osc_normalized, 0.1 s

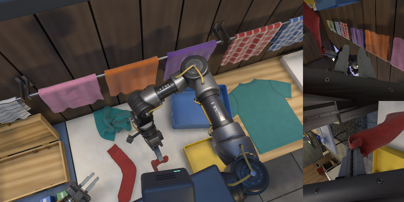R 261 -92 306, -77 -7 -64, 63 6 -77, 3. L 316 210 190, 42 -91 0, 83 39 39, 19. Camera 111 17 1284, 38 -17 -91, -39 -92 0

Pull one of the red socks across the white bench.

[-0.041, 0.052, 0.005, 0.001, 0.028, -0.006, 1.00, 0.000, 0.000, 0.000, 0.000, 0.000, 0.000, 0.66]
